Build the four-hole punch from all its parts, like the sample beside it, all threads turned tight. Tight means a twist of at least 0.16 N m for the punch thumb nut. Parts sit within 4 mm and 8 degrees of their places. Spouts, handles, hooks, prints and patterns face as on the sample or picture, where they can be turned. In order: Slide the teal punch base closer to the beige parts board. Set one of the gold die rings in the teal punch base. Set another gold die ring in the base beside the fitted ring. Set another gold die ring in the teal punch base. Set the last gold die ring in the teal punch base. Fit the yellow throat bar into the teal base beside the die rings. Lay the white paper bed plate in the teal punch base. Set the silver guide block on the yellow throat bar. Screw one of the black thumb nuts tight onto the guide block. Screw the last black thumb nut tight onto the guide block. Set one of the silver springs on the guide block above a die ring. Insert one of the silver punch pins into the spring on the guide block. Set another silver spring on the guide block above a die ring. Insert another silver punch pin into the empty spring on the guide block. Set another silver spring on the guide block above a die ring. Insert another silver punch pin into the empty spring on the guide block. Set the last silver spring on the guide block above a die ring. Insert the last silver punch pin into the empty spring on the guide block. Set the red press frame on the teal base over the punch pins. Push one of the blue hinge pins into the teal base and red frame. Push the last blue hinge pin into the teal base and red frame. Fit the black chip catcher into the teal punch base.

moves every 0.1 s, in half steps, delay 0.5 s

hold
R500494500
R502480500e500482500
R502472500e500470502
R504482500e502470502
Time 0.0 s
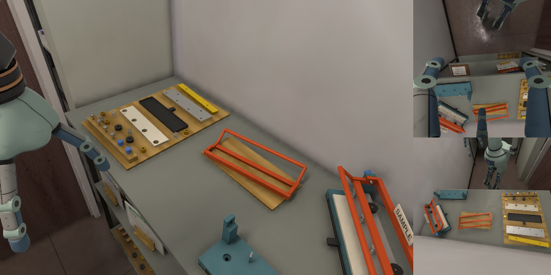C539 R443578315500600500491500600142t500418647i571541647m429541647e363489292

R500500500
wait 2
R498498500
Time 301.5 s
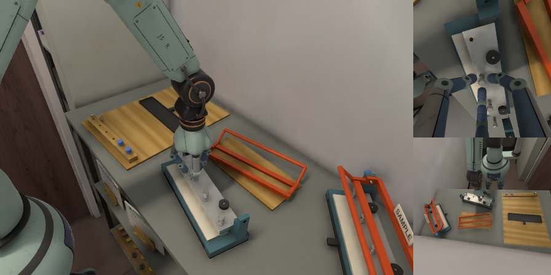C539 R491635379499600498595500470023t500480646i517510646m483510647e445502358

R469458531t500505498i494496497m506496497
R450462547500498500500t500508497i490495495m509495495
R440470560t500499501i502501502m497502502
R431480569
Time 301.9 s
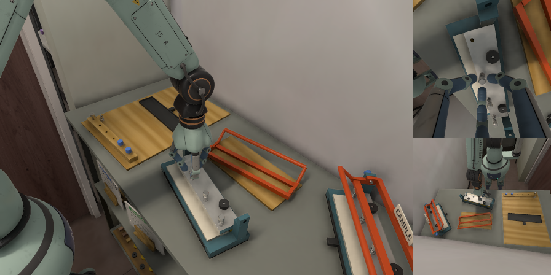C539 R491633380499600498595500470020t500481646i516509645m485509646e444501358

R427492572502498502500i507504504
R423496574
R423498574
R423500576502498500500
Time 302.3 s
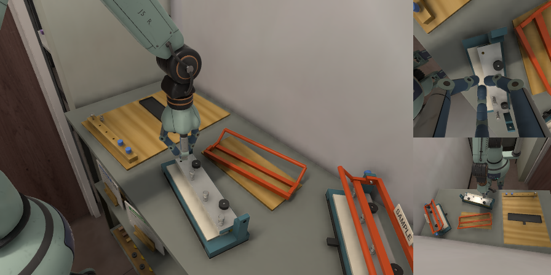C539 R482625388500600498596500471007t500487644i510505642m491505643e436497358

R425500576
R421500578
R423500576500498502500
R423502576
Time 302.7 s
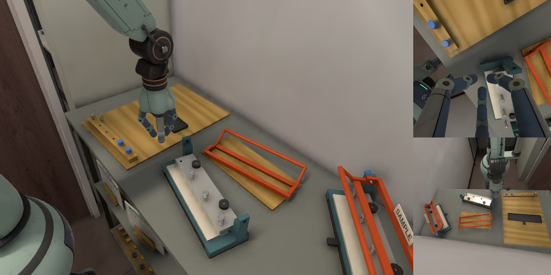C539 R466623404500600499596500472021t500482646i516509647m484509647e427494362

R423500576502498502500
R421500576
R425500574502498502500
R425504574
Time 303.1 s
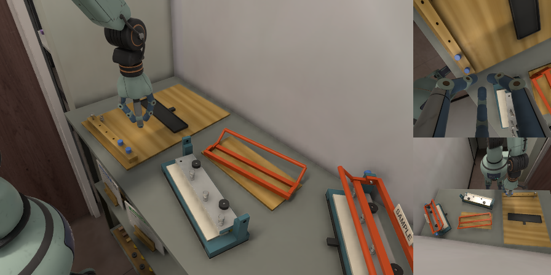C539 R449623420500600499596499473021t500482646i517509647m484509647e422495368

R429508572
R434522567502498500500
R440538560
R447556552502498502500
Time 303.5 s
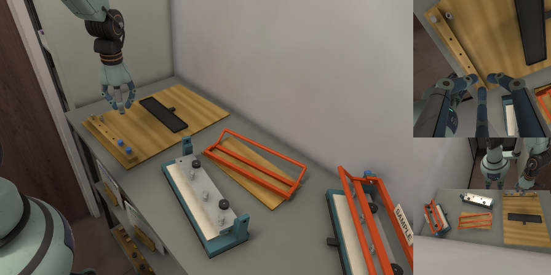C539 R432623437500600499597500474021t500482646i517509647m484509647e416498377

R458566542502498502500
R471560531
R478548522
R487530511
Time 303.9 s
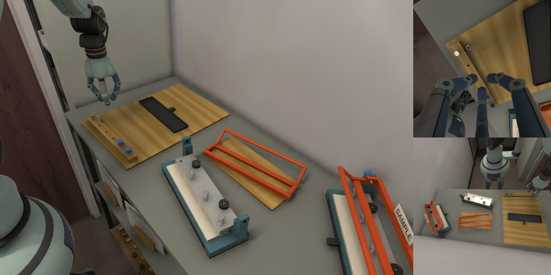C539 R417626452500600499597499475021t500482646i517509647m484509647e410503387

R494514505
R498506502
R500502500
hold
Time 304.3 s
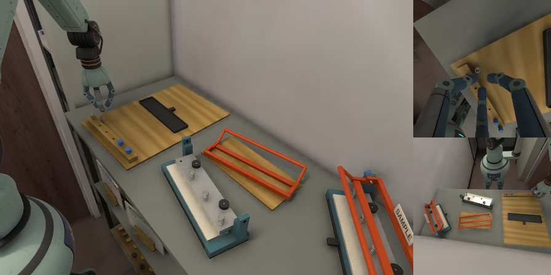C539 R408639461500600500597500476021t500482646i517509647m484509647e407513399

hold
hold
R500504500500498500500
R500508500
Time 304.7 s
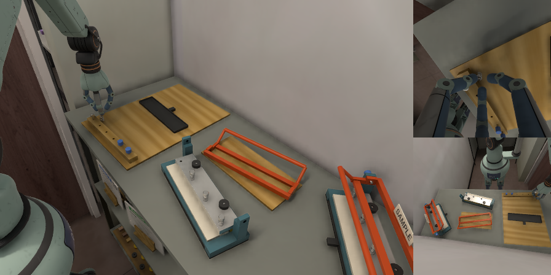C539 R407643462500600500597500476021t500482646i517509647m484509647e406516402

R500516498
R500520498
R500522500
R500522500
R500516500
R500508500
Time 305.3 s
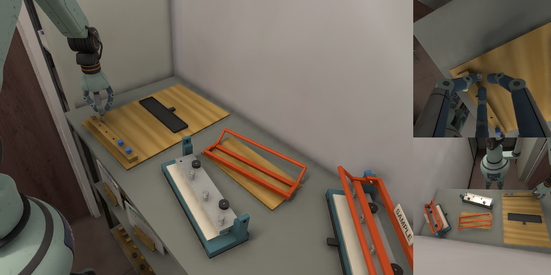C539 R407643462500600500597500477021t500482646i517509647m484509647e406516402

R500502500500500498500
hold
hold
hold
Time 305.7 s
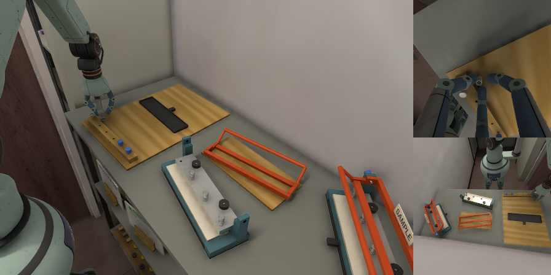C539 R407648462500600500597500477021t500482646i517509647m484509647e406519404

Rt500505500i495498500m505497500
hold
Rt500505500i495497500m505497500
Rt500501500i495497500m501499499
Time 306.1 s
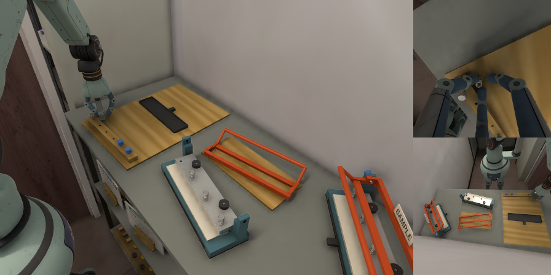C539 R407649462500600500597499477021t500482646i517509647m484509647e406520405

Ri495497500
Rt500499500i495497500
Ri495497500
Ri495497500
Rt500505498i496498497m504497498
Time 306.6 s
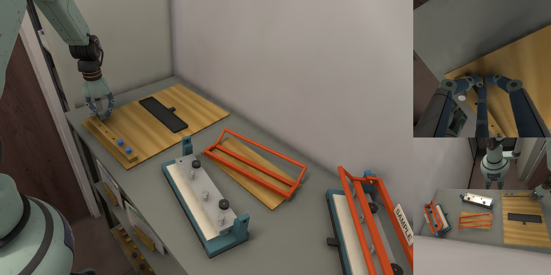C539 R407649462501600500597499477013t500485647i512508647m487508647e406520405

Rt500508496i494496495m507496496
Rt500507497i497498496m506497497
Ri497498498m506496497
hold
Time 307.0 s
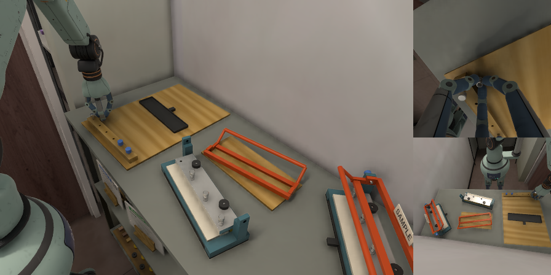C539 R407649462501600500597499477010t500484647i507504647m487508647e406520405

Ri496498498m505495498
hold
Ri495498497m505494497
R500498500
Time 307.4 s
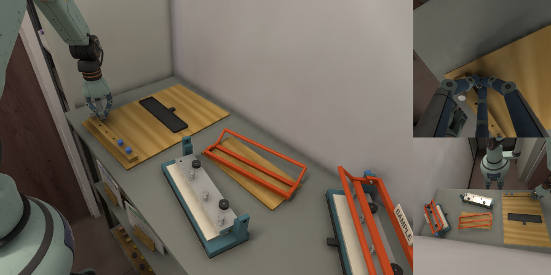C539 R407649462501600500597499477006t500487646i505503645m488508646e406520405

R500492500t500506498
R502484498
R507474491
R514466482500502500500i496498498m506494496
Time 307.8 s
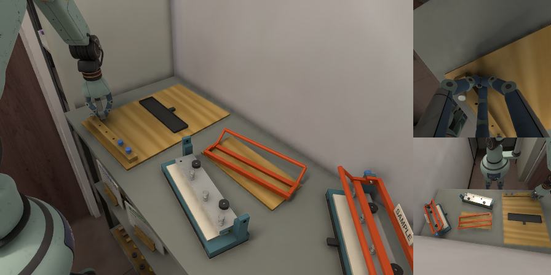C539 R407649462501600500597499477006t500487646i505503646m489508646e406520405

R527460469498504500500
R542458454498506500500
R550456443500508500500
R558456434500510500500
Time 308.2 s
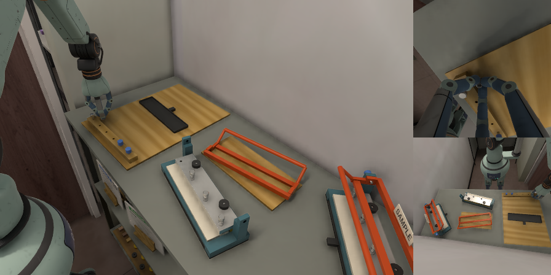C539 R407647461501600500597499477006t500487647i505503645m489508646e406518404

R559458430498510500500
R561460429498510500500t500507497i494498497m506493496
R565466429498510500500
R569474431498510500500m506492496
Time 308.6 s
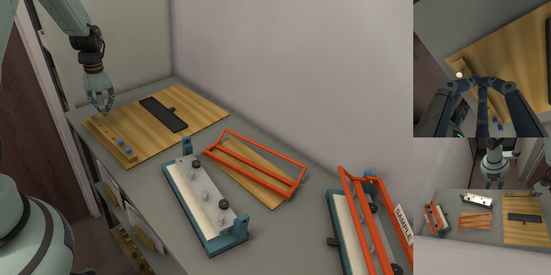C539 R413639455500600500597499475006t500487647i505503646m489508646e409511397

R572484434498510498500i495498498
R574492434498510498500
R578496434498508500500
R580498434498508500500
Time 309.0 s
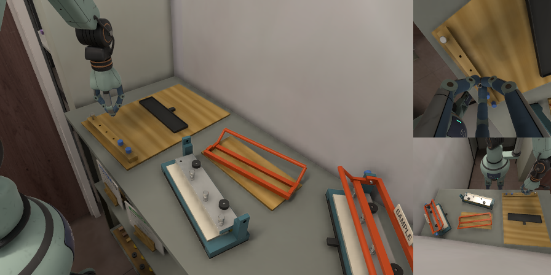C539 R426629440500600500595500468005t500487647i505503646m489508646e414501383

R580500434498510498500
R578500436500510498500
R578502436500510498500
R580502436498510498500
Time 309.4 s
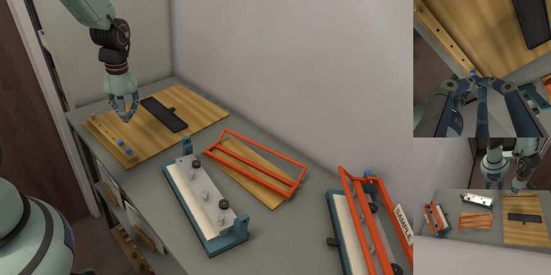C539 R441625425500600499592500460005t500487647i505503646m489507646e419496373

R577508446498508498500
R572516459498508498500
R562520476498508498500
R549524489498506498500
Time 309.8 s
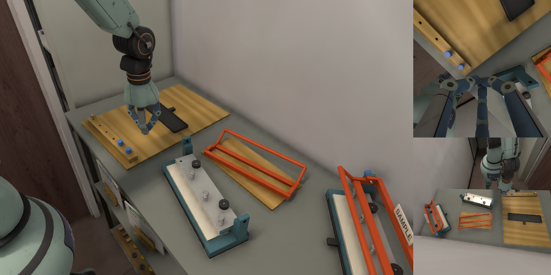C539 R459625411499600499589500454005t500487647i505503646m489507646e425495366

R532522499500504498500
R516514502
R506504501
hold
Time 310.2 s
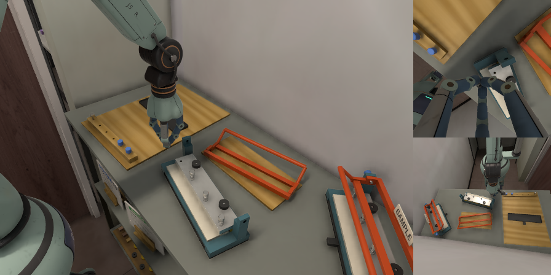C539 R475627399500600499585500448005t500487647i505503646m489507646e433497363

hold
hold
hold
hold
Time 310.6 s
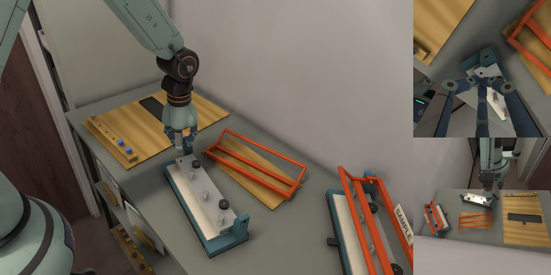C539 R483631397500600498584499445005t500487647i505503646m489507646e439501365

R500508500502502500500
R500516498504502500500
R500526496506502499500
R500532496t500508496i496499498m507492495
R500524498504500500500
R500512500
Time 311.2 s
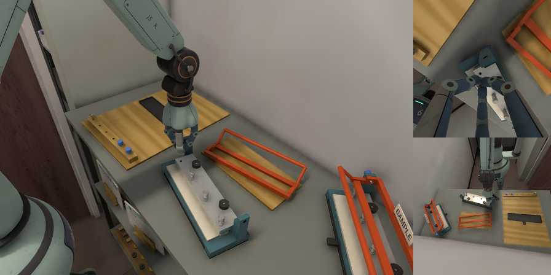C539 R483631397501600499584499445005t500487647i505503646m489507646e439501365

Rt500505497i498499499m505493497
hold
Rt500506497m505493496
Rm505493497
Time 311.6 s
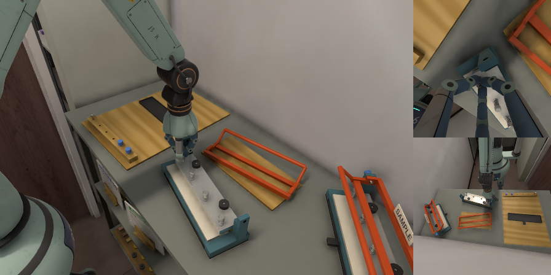C539 R483637397501600502583500444005t500487647i505503646m489507646e441503366

hold
hold
Rt500503499i499500499m503497498
Rt500499500i500499500m500500499
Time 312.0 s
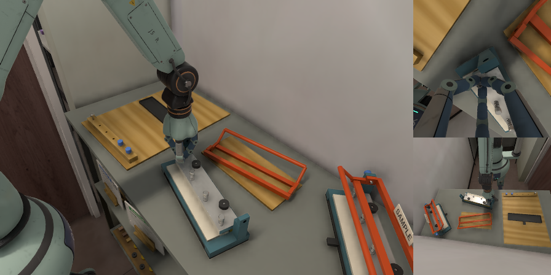C539 R483638397501600503583501444006t500487646i505503646m489507646e442503366

Rt500498500i502501500m498501500
Rt500496500i504502500m496502500
Rt500494500i510507500m494502500
Ri510506500
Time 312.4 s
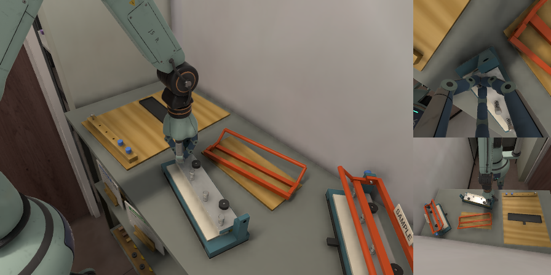C539 R483638397501600503583501444006t500487646i505503646m488507646e442503366

Rt500498500m498500500
Ri504502501
Rt500501500
hold
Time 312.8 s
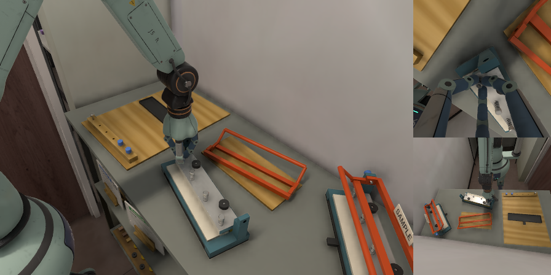C539 R483638397501600503583501444011t500484646i508504646m486509646e442503366

hold
R500498500
R500494500t500498500i501501500m498501501
R496484498
R490474499500502502500
